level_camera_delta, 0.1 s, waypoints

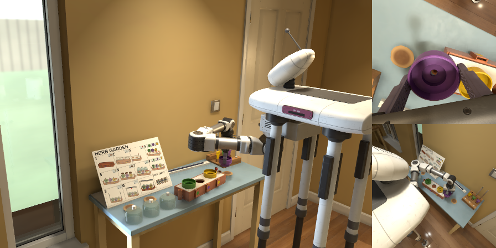R 258 761 1908, 0 100 1, -22 1 -98, 77. Base. Camera 900, 1 28 96, 100 -3 0

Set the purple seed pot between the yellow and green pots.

R425483436499500500490 B500500500
